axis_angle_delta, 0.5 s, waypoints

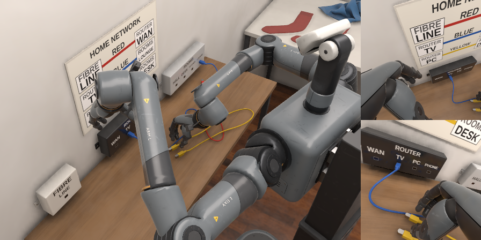R 427 144 59, 2 26 -97, 99 -13 -1, 26, tips 17 26 124, 25 68 125, 6 68 125, -13 41 67. L 399 380 347, -11 -41 -91, -91 -33 26, 96, tips 17 13 122, 29 -106 123, 6 -107 125, -18 -107 121. Base. Camera -243 761 1077, 52 -48 -71, -68 -73 0

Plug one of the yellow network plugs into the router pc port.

right position: 2.2 1.8 -3.6; rotation: -0.78 0.04 0.62 4.0; gripper: 2.6; thumb: 0.0 0.0 0.0; index: 0.0 0.0 0.0; middle: 0.0 0.0 0.0; ring: 0.0 0.0 0.0
left position: 0.0 0.0 0.0
base: 0.0 0.0 0.0
